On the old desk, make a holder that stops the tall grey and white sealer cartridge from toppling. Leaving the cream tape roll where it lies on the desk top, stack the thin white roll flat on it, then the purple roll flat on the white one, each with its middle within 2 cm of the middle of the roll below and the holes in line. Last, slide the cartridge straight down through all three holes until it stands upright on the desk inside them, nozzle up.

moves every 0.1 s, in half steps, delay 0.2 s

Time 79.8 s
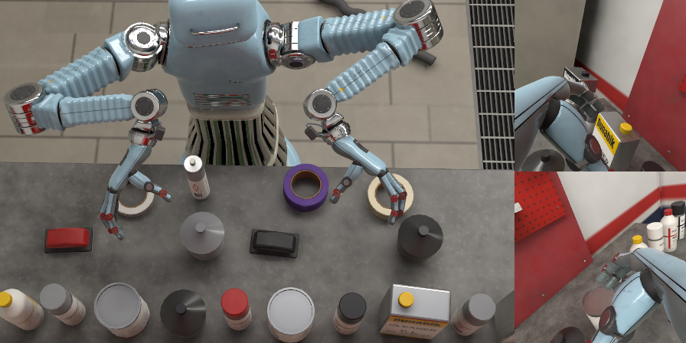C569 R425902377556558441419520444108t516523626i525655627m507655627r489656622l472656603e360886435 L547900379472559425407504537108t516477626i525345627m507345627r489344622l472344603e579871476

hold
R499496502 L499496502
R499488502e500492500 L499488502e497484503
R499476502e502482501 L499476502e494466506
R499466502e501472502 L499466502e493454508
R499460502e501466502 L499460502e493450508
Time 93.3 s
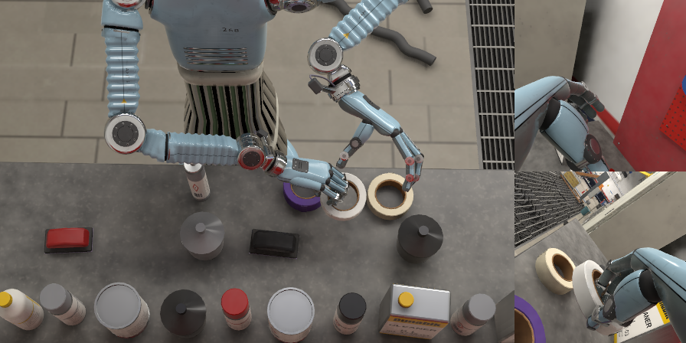C569 R532951407513595472599485495014t516573627i525605627m507602627r489608622l472602606e414891422 L547848379473560424407504537108t516477626i525345627m507345627r489344622l472344603e573809481

R589524525501490498500
R573520520499492498500
R552514514499496498500
R533508508501498498500
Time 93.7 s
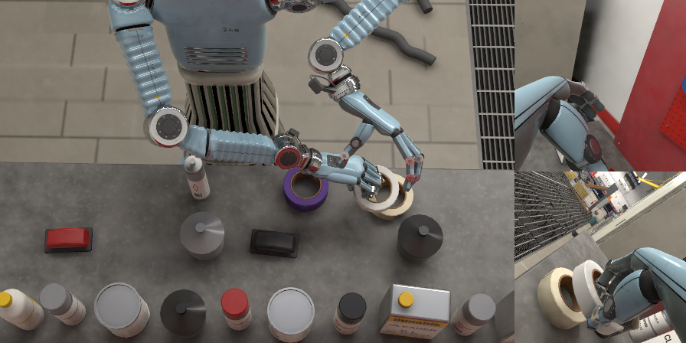C569 R555958414515595473599486504014t516573627i525605627m507602627r489608622l472602606e441891426 L547848379473559424407504537108t516477626i525345627m507345627r489344622l472344603e573809481

R522504504501498498500
R514502502
R506500502
hold
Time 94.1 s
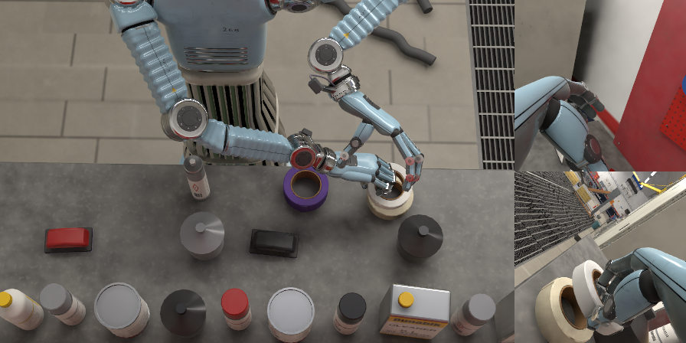C569 R560959416516595474599486506014t516573627i525605627m507602627r489608622l472602606e448890428 L547848379472559424407504537108t516477626i525345627m507345627r489344622l472344603e573809481

hold
hold
R507500498497500497500
R514506496492500498500
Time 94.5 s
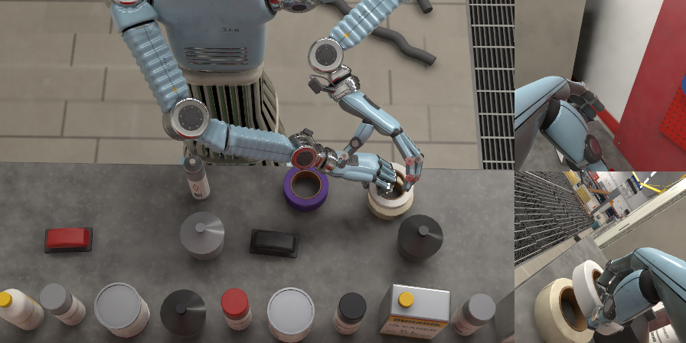C569 R561959416516595474599485506014t516573627i525605627m507602627r489608622l472602606e448890429 L547848379472559425407504537108t516477626i525345627m507345627r489344622l472344603e573809481

R513520498489500497500
R511532499487500496500
R504538499
R500536500
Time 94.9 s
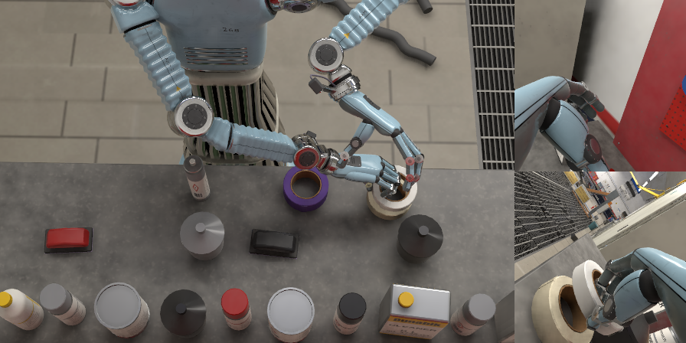C569 R563963415518593468598484507014t516573627i525605627m507602627r489608622l472602606e450894432 L547848379472559425407504537108t516477626i525345627m507345627r489344622l472344603e573809481

R498528499
R498518499t502514495i499491498m500494498r500497500
R499508502t501505499i499497500m500498500r500499500
Rt500499500i500501500m500501500r500501500l500501500
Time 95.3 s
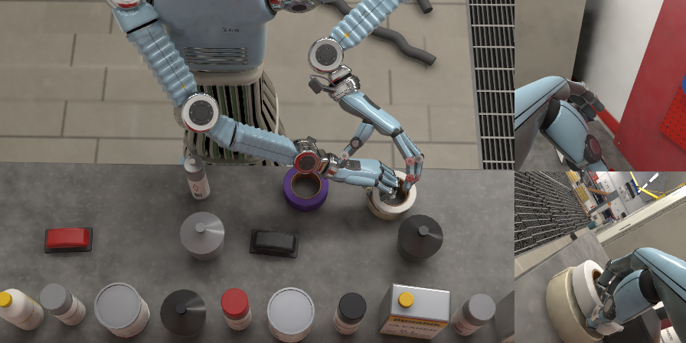C569 R564970414518592466598483507014t516573627i525605627m507602627r489608622l472602606e453899438 L547848379472559425407504537108t516477626i525345627m507345627r489344622l472344603e573809481

Rt500495500i500503500m500503500r500503500l500504500
Rt500496501i500505500m500505500r500506500l500506500
Rt501492499i500511500m500511500r500510500l500513500
Rt501495499i500508500m500510500r500505500l500512500
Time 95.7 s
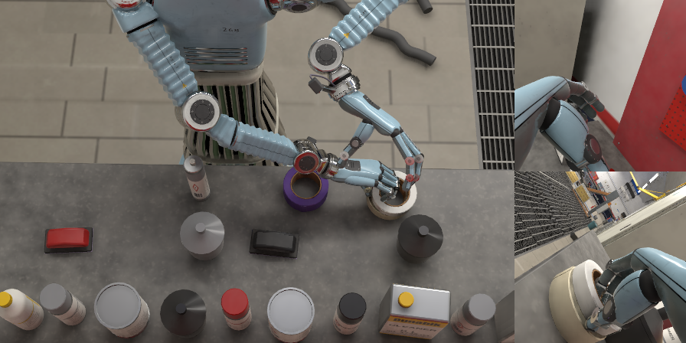C569 R564970414518592466598483507019t516570628i525607627m507604628r489609622l472604606e454899439 L547848379472559425407504537108t516477626i525345627m507345627r489344622l472344603e573809481

Rt500496499i500503500
Rm500502500
Rt500499499r500499500
Rt500502498
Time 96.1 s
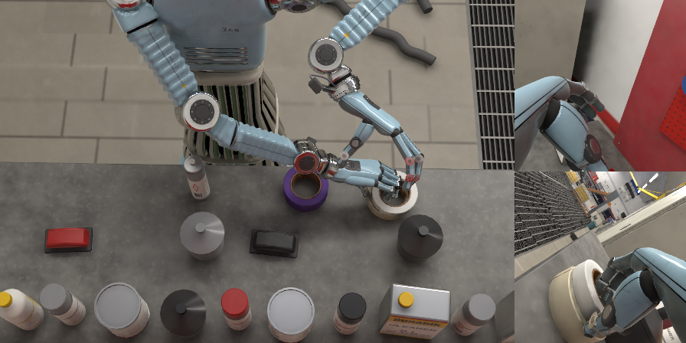C569 R564970414518592466598483507036t516562629i525615627m507615628r489616622l472617606e454899439 L547848379472559425407504537108t516477626i525345627m507345627r489344622l472344603e573809481

hold
hold
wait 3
R500490500t500494501i500506500m500506500r500506500l500506500 L502502494501502498500t500492501i500512500m500512500r500512500l500506503
R498476499 L504508487499506496500t500490502l500509503
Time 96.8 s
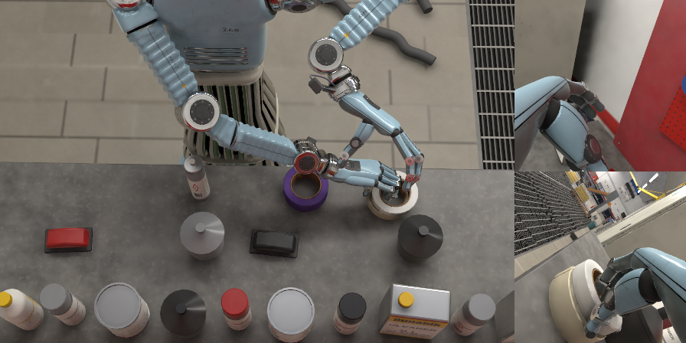C569 R564970414518592466598483507034t516564627i525614628m507615628r489615622l472617606e454899439 L547848379472559425407504537108t516477626i525345627m507345627r489344622l472344603e573809481

R496462501t500495500 L509516476498510491500t500489500i500512500m500512500r500512500l500511502
R490452499 L512524468499514489500t500489500i500512500m500512500r500512500l500512500
R468452495 L515536465498520485500t500489500i500512500m500512500r500512500l500511499
R442456491 L514548467499526481500i500512500m500512500r500512500l500511499
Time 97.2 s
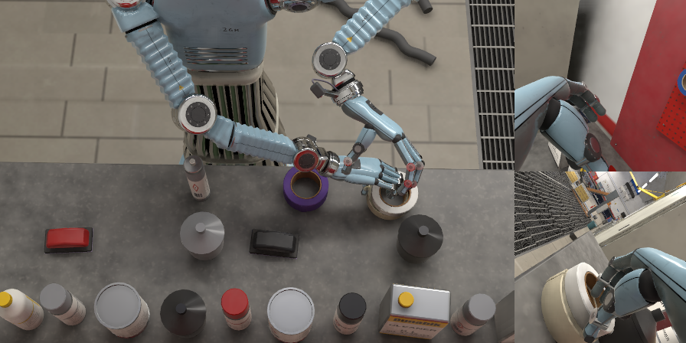C569 R563965414518592466598483507045t516558628i525620628m507620628r489621623l472623606e451898436 L548850376471560426409508541095t516468628i525357627m506357627r489356622l472354607e574810480

R422454487 L512554474498528479500i500512500m500512500r500512500l500511499
R409452483 L509558484498528479500t500495498i500512500m500512500r500512500l500512500
R403454483 L503562497498528479500t500494500i500505500m500505500r500505500l500505500
R401456482 L500564506498528479500t500489500i500505500m500505500r500505500l500505500
